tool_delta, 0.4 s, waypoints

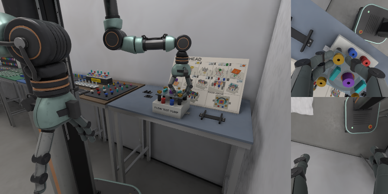R -172 237 270, 0 100 0, 23 0 97, 126, tips 0 -75 146, 12 74 147, -12 74 147. L 165 254 716, 0 100 0, -100 0 1, 23, tips 0 20 145, 12 -20 146, -12 -20 146. Base. Camera 374, -1 35 94, 100 2 0

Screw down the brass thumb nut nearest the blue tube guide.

R500500500 L502499500500500460479t500497501i500508500m500506501 B500500500
